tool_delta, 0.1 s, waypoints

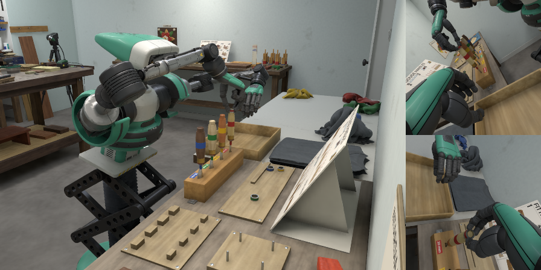R 99 298 1190, -1 100 1, 92 0 39, 11, tips 14 34 124, 24 62 125, 6 59 125, -10 43 57, -22 42 51. L 182 375 1400, -13 94 -32, 35 34 87, 34, tips 15 -22 125, 21 -71 125, 4 -71 126, -12 -72 122, -27 -74 109. Base. Camera 524, 0 32 95, 100 0 0

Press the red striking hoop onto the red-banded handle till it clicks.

R500500514500500500489t504524491i497483494m500490496r500500499l501500499 L500500500500500499499t500500500i500500500m500500500l500499500 B500500500
